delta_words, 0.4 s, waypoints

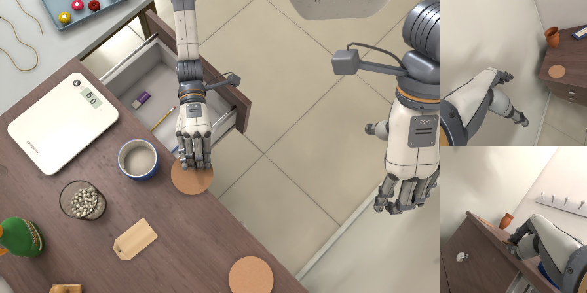R -32 910 237, 8 57 -82, 5 -82 -57, 2, tips 15 34 123, 20 49 125, 4 52 124, -13 51 122, -28 91 109. L 235 594 150, 0 100 0, -5 0 100, 96, tips 15 12 123, 21 -106 124, 4 -106 125, -13 -107 122, -28 -104 102. Camera 1155, 0 96 29, 100 0 0

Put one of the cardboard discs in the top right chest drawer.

R right 13 up 13 away 5 tipaway 14 cw 2 tipleft 1 close 2t500510498i500497498m500500500r500500500l500500500 L right 0
